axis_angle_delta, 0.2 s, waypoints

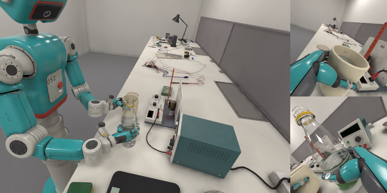R 402 -52 99, 8 100 -2, 100 -8 5, 52, tips 14 0 82, 13 63 82, 2 62 83, -8 63 81, -19 69 67. L 367 102 85, 95 17 -24, 17 -98 0, 63, tips 10 8 81, 12 -74 79, 1 -73 82, -9 -72 79, -19 -67 69. Camera 483 -479 493, -6 85 -52, 99 12 8

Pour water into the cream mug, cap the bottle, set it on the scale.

right position: 0.0 0.0 0.0; rotation: -0.02 1.00 0.03 0.1; gripper: 3.7; thumb: 0.1 4.5 -1.3; index: 0.0 -2.7 -0.3; middle: 0.1 -1.8 -0.3; ring: 0.0 -0.7 0.1; little: 0.0 0.0 0.0
left position: 0.3 -0.5 2.5; rotation: 0.15 -0.19 -0.97 5.7; gripper: 5.7; thumb: -0.1 -3.8 -0.2; index: 0.1 2.5 0.4; middle: 0.1 2.2 0.0; ring: 0.2 1.0 0.2; little: 0.0 0.2 0.1
